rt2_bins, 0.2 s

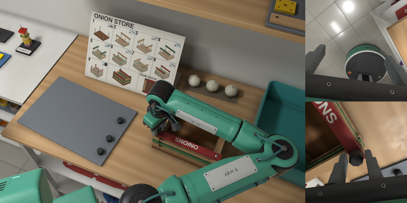R 361 -436 133, -1 0 -100, -36 93 0, 33. L 646 251 211, 0 0 -100, 0 -100 0, 110. Base. Camera -114 -180 1060, 52 -25 -81, -40 -91 2

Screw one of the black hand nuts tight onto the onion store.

0 128 128 128 128 128 95 249 128 128 128 128 128 128 0 128 128 128
